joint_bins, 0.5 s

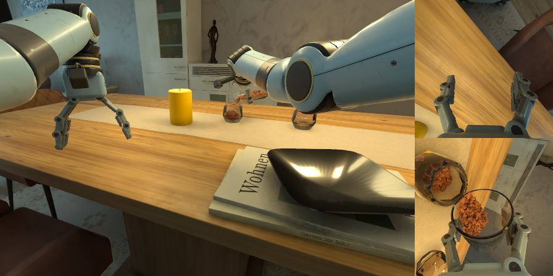R joints 73 11 33 -31 -47 112, 844 -487 114, 68 -55 -49, 57 -2 82, 79. L joints 74 -21 42 -7 -114 17, 634 28 62, -11 0 -99, 0 100 0, 104. Torso joints 277. Camera 168 -36 232, 86 -36 -37, -39 -92 0

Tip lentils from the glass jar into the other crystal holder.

130 136 129 165 124 122 115 128 128 129 128 128 128 255 128
